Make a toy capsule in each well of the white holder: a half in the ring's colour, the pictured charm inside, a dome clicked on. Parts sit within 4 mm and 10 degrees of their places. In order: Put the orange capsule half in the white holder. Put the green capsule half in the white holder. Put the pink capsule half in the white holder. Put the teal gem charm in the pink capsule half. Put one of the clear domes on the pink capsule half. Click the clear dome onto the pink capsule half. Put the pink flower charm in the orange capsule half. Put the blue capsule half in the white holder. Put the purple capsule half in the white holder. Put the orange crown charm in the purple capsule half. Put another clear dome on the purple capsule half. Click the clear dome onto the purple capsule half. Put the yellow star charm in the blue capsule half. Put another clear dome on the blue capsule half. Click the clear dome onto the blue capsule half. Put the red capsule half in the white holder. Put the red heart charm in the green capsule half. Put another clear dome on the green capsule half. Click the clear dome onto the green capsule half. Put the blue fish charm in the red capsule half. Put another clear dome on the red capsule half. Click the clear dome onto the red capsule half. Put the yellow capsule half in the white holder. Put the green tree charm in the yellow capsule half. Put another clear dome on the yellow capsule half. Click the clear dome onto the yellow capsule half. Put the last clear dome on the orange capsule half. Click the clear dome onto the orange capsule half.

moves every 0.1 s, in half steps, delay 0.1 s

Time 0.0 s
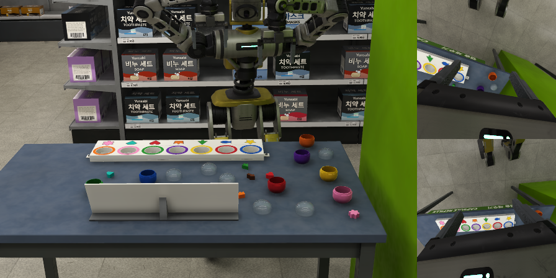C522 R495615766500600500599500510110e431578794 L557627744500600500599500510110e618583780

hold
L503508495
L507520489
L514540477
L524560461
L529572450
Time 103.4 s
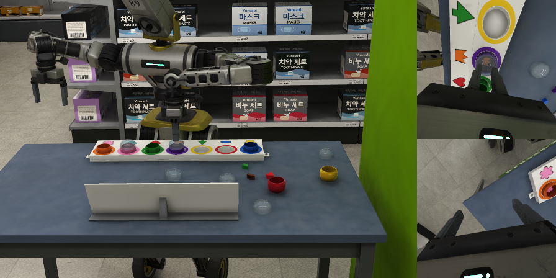C522 R347654720500600500593500464110e322610786 L463677685500600500496500400022e535616678

L502534500
R499500498 L500536500
hold
hold
hold
R501500496 L500516500
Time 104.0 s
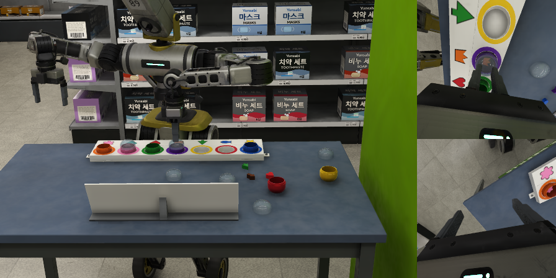C522 R347654721500600500593500464110e322611787 L463678685500600499496499400022e535617678

L500498498
L504486491
L507478479
L515484450e516490510
L522494421500502500500
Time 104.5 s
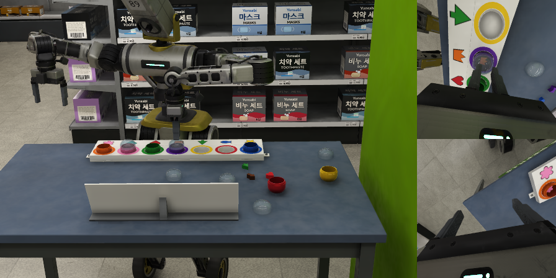C522 R347654720500600500593500464110e322611787 L464675682500600500496500400022e536616678

L528498406
L529500402500502500519
L530500400498504500500
L529500402498504500500
L527500402
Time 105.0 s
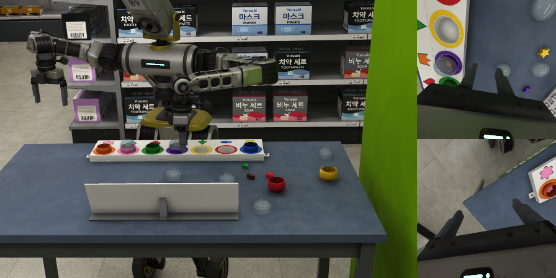C522 R347654720500600500593500464110e322610787 L472674655500600501494501400041e540617680

L527500402498502500500e480496489
L529502402498504500500
L529502402
L533508405500502500500
L532516413500502500500
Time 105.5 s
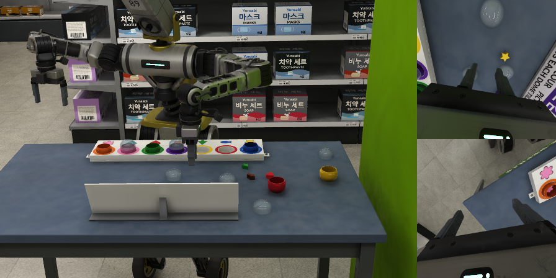C522 R347654720500600500593500464110e322611787 L480675629500600501491501400041e534618677

L519524441498502500500
L502530469
R500500500 L495522488
L495512497
hold
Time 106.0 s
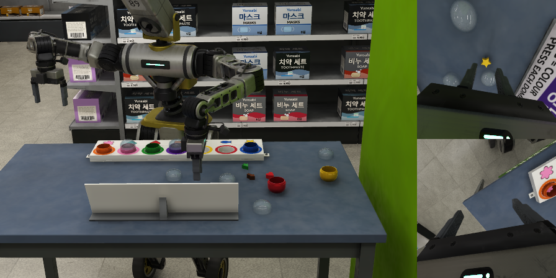C522 R347654720500600500593500464110e322610787 L483680617500600501490501400041e527621674

hold
hold
L500514500
L498528500
L498540501e495510497
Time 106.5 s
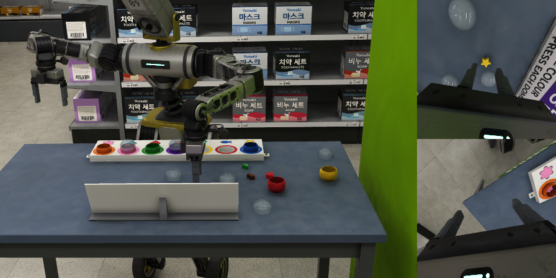C522 R347654720500600500593500464110e322610786 L483683617500600500490500400041e527622674

L498544501
L500534500
L502522500
L500510500
L500506500
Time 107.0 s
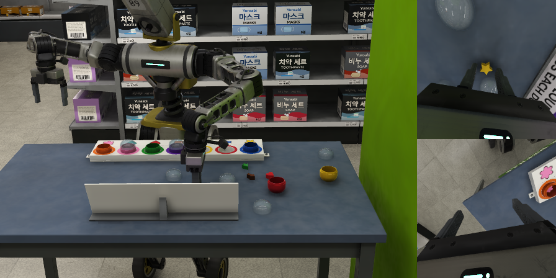C522 R347654720500600500593500464110e322610786 L482691617500600501490501400041e526625673

hold
hold
L500500500500498500481
hold
hold
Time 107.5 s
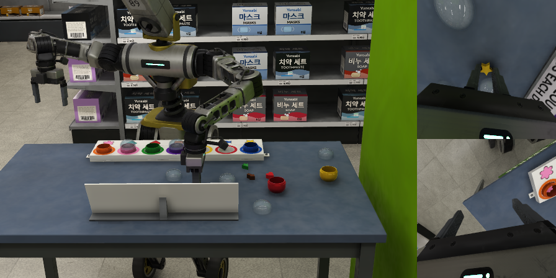C522 R347654720500600500593500464110e322610786 L482692617500600500491500400026e526625673

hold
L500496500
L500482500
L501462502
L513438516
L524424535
